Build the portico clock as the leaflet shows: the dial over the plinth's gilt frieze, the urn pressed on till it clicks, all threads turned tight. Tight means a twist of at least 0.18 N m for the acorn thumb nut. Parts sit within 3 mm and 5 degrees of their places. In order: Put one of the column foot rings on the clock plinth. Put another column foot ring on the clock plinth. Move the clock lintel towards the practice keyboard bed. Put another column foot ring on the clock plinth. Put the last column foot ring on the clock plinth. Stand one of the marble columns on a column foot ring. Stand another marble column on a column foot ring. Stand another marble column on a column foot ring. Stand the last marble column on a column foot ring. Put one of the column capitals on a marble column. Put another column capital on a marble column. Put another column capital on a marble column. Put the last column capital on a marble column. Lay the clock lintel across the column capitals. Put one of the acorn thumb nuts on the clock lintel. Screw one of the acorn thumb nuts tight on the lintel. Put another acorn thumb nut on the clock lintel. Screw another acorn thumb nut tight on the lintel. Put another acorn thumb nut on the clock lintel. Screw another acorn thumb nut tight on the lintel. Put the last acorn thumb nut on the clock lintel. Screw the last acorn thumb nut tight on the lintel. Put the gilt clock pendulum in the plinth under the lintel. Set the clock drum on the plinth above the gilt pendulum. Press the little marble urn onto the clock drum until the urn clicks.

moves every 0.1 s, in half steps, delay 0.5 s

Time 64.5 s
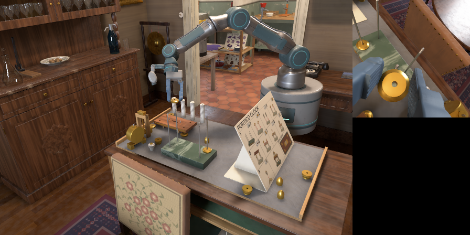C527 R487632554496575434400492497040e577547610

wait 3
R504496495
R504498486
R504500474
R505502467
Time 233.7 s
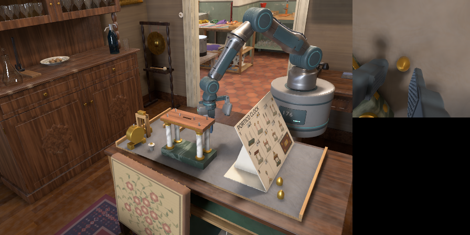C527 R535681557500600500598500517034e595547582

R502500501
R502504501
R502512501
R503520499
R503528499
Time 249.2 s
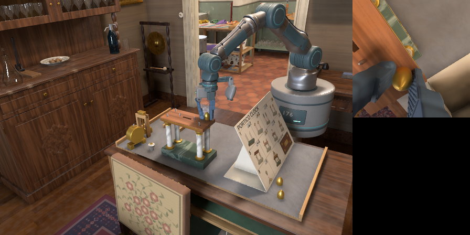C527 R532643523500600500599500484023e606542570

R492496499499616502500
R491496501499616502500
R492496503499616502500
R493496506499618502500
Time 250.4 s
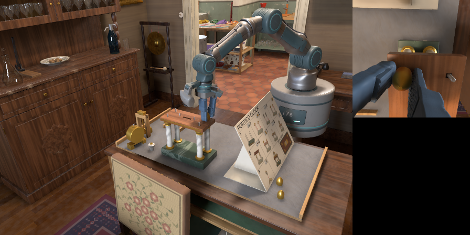C527 R526643522501600500411500454023e602546570

R508496508502568501511
R507496505502538501500
hold
hold
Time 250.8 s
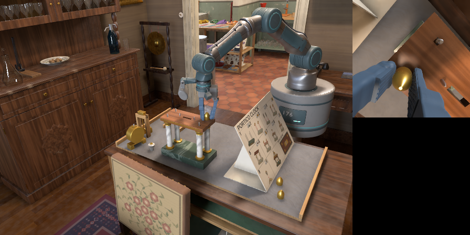C527 R526643524500600499406500534023e602545571

R504496500500498500500
hold
R503498499500496500500
R498498499500476500500
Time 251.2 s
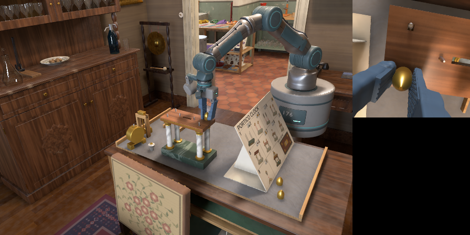C527 R526643525500600500429500570028e603544572

R496498498500452500500
R496498494500422500500
R498496490500398500500
R499496487500386500500
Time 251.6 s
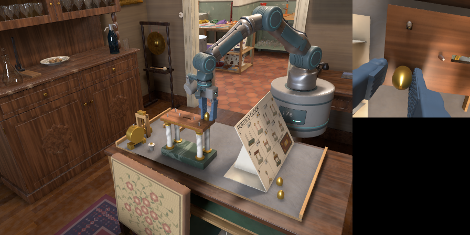C527 R527643526500600500428500570034e603544572

R504496486500382500500
R508498486499382502500
R510498487499384502500
R513496490500384500500
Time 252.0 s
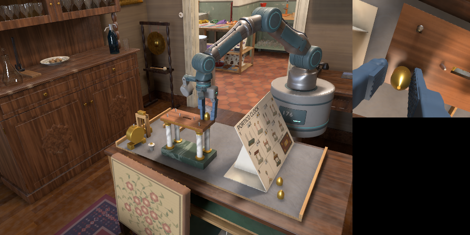C527 R525643524500600500406500535034e602546571

R515496491500384500500
R516496494500384500500
R517496496500382500500
R518496499500382500500
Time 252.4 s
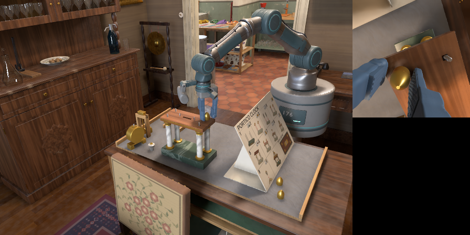C527 R526643521500600500411500454034e602547569

R518498503500384500500
R517496505500384500500
R516498509500384500500
R513496510500384500500
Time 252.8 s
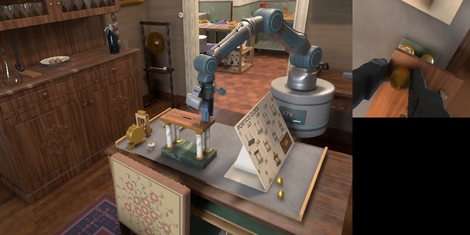C527 R528643520500600500474500403034e603546569

R512496514500384500500
R509496515500384500500
R508498516501382498500
R502498516500382500500
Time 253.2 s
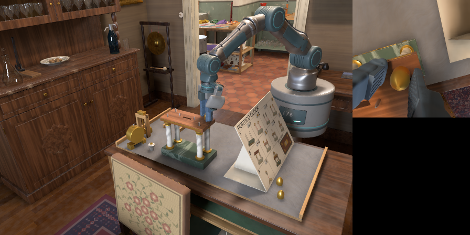C527 R531643520500600500554500416034e605543569

R500498515500384500500
R498496514502384501500
R495496511502384501500
R492496510500384500500
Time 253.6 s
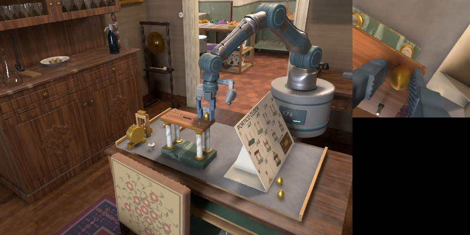C527 R532643523500600500599500484034e606541571

R490498509500384500500
R489496506499382502500
R490496502499386502500
R493498497500406500500
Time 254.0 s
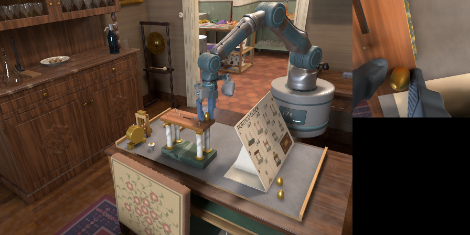C527 R532643526500600500578500562034e606540572

R496498494502432501500
R500498496501462503500
R503496499499486502478
R504496500
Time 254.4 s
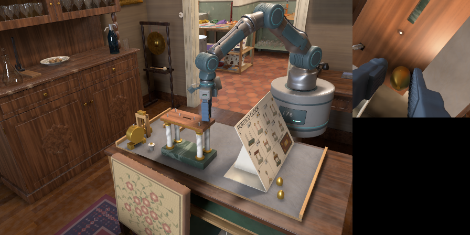C527 R529643527500600500506500600034e604542573

hold
R504496500
hold
hold
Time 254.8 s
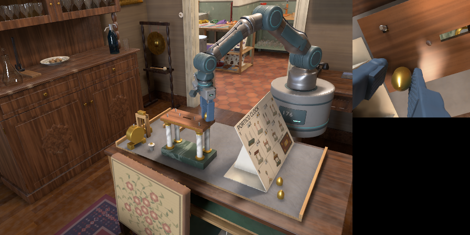C527 R527643526500600500465500594034e603543572

hold
hold
R506496500498524499500
R508496501498550499500
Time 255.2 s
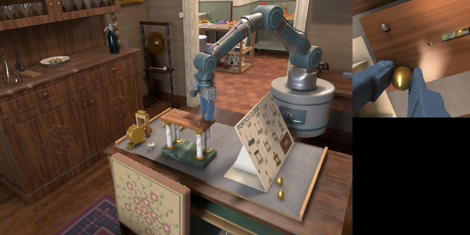C527 R528643526500600500465500594024e604543572

R513496501498582499500
R515496500500602500500
R515496495500614500500
R515496495498616499500
R514496493498616499500
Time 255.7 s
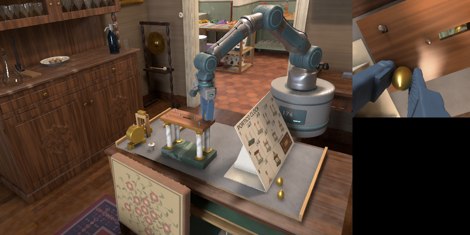C527 R528643526500600500481500598024e604543572

R510496491498616499500
R509496489498618499500
R507496488499618502500
R503496488499616502500
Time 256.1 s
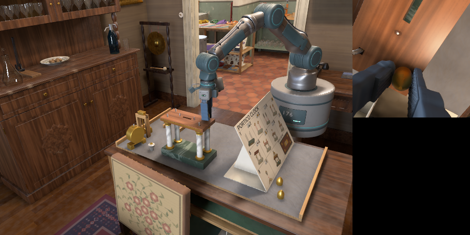C527 R530643526500600501555500583024e605541572

R501496487497616501500
R498496488497616501500
R498496490499616502500
R495496491499616502500
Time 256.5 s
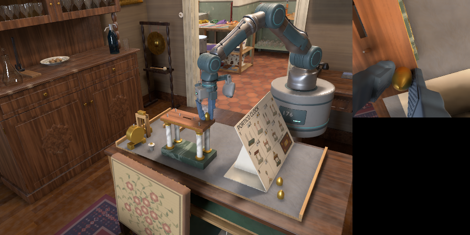C527 R532643524500600501599500515024e606541571

R493496495499618502500
R493496497500618500500
R492496499500616500500
R491496501499616502500
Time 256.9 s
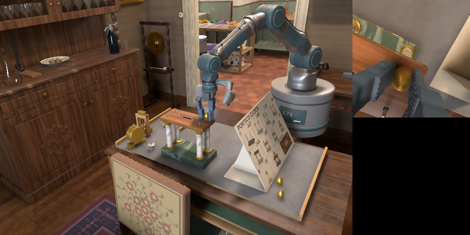C527 R531643521500600500578500437024e605543570

R492496503499616502500
R493496506502618501500
R494496508502618501500
R495496511500616500500
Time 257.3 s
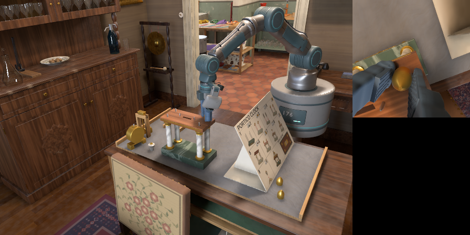C527 R529643520501600500506500400024e604545569

R499496513500616500500
R501496513502616501500
R504496512502616501500
R505496513500616500500
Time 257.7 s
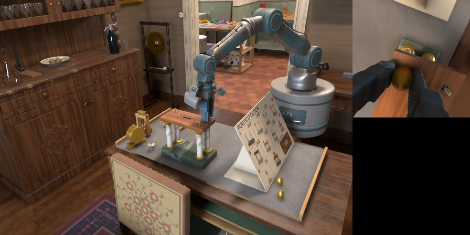C527 R527643521500600500430500429024e602546569

R508496512500614500500
R509496510501594498500
R508496506501568498510
R507496503501538498500
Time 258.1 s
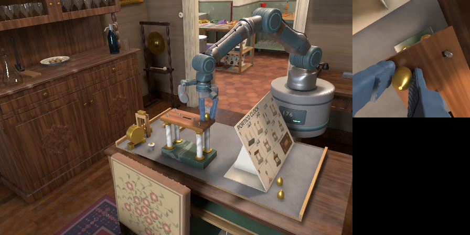C527 R526643523500600500400500504024e602545571

hold
hold
R504496500500494500500
R501496498500474500500
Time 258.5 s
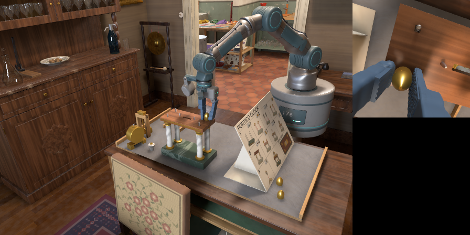C527 R526643525500600500424500565024e603544572

R497496497500448500500
R496498494500418500500
R498500490500394500500
R499498487500382500500
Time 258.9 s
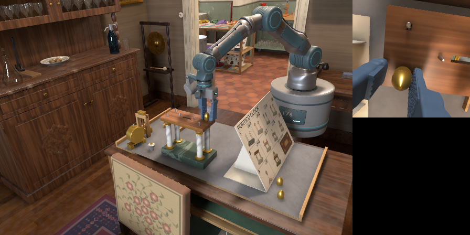C527 R526643525500600500428500570035e603544572

R504496484500378500500
R508496486500378500500
R510496487499378502500
R513498490497380501500
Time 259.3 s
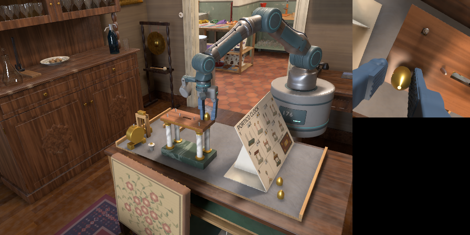C527 R525643524500600500403500523035e602546571

R516498492498380499500
R518496494500378500500
R517496496500378500500
R519496501500380500500
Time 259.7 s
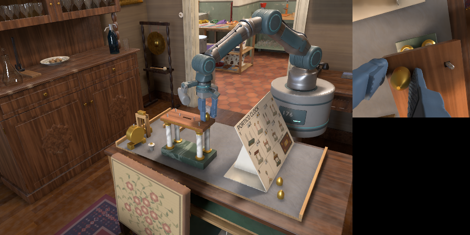C527 R526643521500600500419500441035e602547569

R518496503500380500500
R517496507500378500500
R515498511500378500500
R512498514500380500500
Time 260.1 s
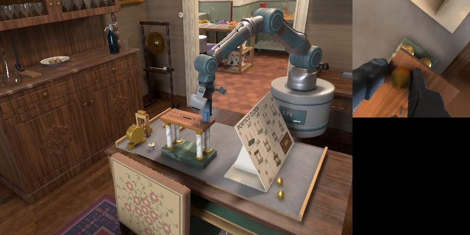C527 R529643519500600500493500400035e604546569

R511496515500380500500
R509496515500380500500
R505496515500382500500
R500496511500402500500
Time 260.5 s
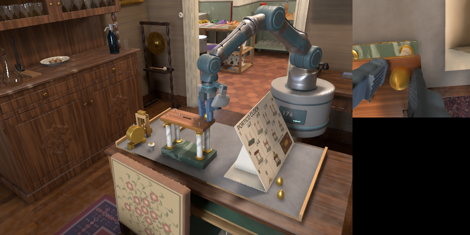C527 R531643521500600500571500430035e605543569

R497498507500428500500
R498498504502462501500
R501498503502486501478
hold
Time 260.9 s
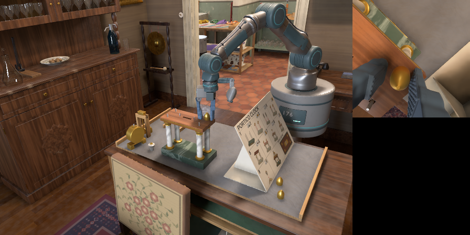C527 R532643523500600500600500508035e606541571

hold
hold
hold
hold
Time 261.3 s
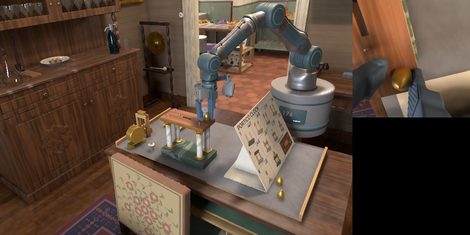C527 R532643524500600500591500540033e606541571

R505496498499524502500
R504496495499550502500
R505496493500580500500
R504496491500600500500
R502496490500612500500
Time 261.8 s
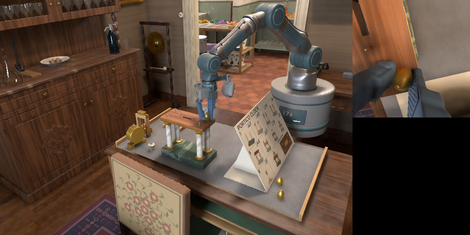C527 R532643524500600500592499540024e605541571

R500496489497614501500
R498496490497614501500
R495496491499614502500
R493496495500616500500
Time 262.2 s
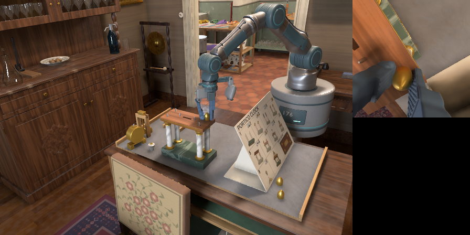C527 R532643523500600501599500490023e606542571

R493496497500614500500
R494496500499606502500
R494496500499598502500
R495496502499588502500
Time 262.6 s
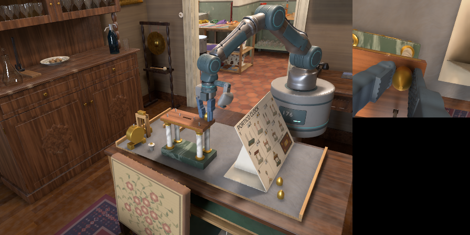C527 R530643521500600500561500421023e605543569

R494496504500580500500
R495496507500574500500
R497496507500572500500
R498496506500570500500
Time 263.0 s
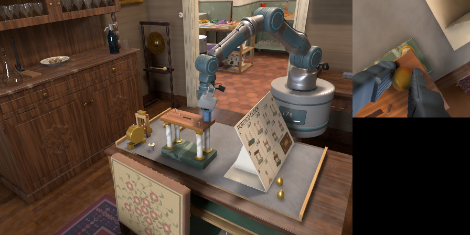C527 R529643520500600500491500400025e604545569

R498496506500570500500
R500496506500568500500
R501496507502566501500
R501496507502562501500
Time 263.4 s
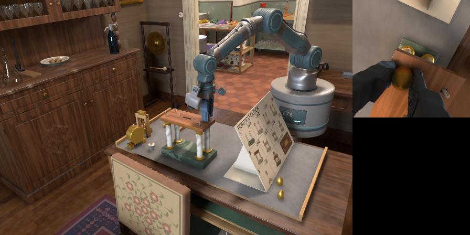C527 R527643521500600500441500420024e603546569

R503496508500558500500
R503496508500554500500
R504496506500546500500
R505496504500528500500
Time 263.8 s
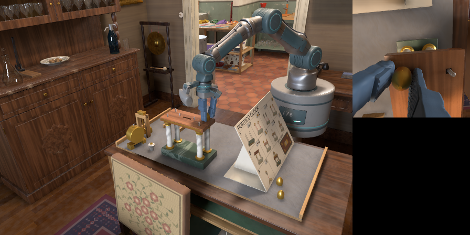C527 R526643522500600499410500456025e602546570

R503496503500512500500
hold
hold
R503496503500502500510
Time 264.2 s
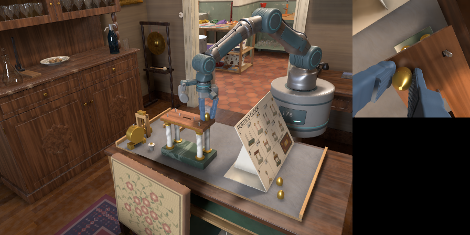C527 R526643523500600500400500492024e602546570

hold
hold
hold
R504496500
hold
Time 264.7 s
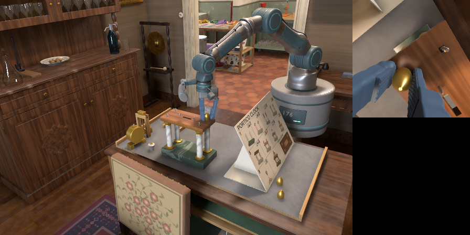C527 R526643523500600500400500497024e602546570

hold
hold
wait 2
R506498500
hold
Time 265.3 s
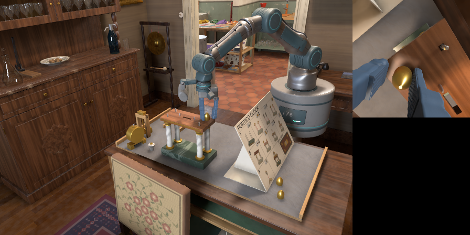C527 R526643523500600500400500497034e602546571

hold
R506498500500500500479
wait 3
R506498500501502498500
R506498502501514498500
R506498502500526500500
R507498505500536500500
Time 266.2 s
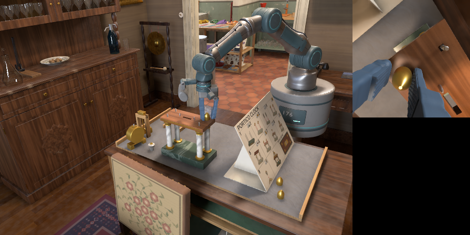C527 R526643523500600500400500498024e602546571

R507498505500536500500
R507498505501524498500
R507498503
hold
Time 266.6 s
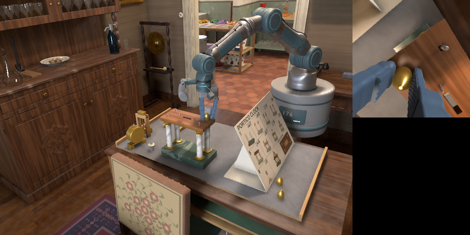C527 R526643523500600500400500503024e602546570

hold
R508498501500502500510
R508498501500502500509
hold
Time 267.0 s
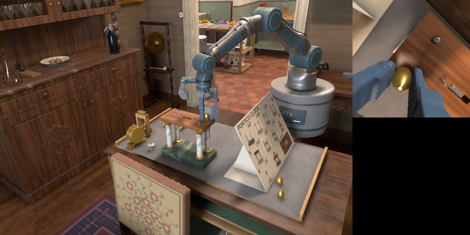C527 R526643524500600500402500521025e602545571

hold
hold
hold
hold
hold
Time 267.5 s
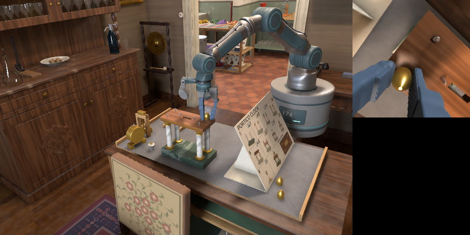C527 R526643524499600500402499522029e603545571

R506494502
R506490502
R504476502
R502462501
R503444499500498500500
R504438495501494498500
R515436480501482498500
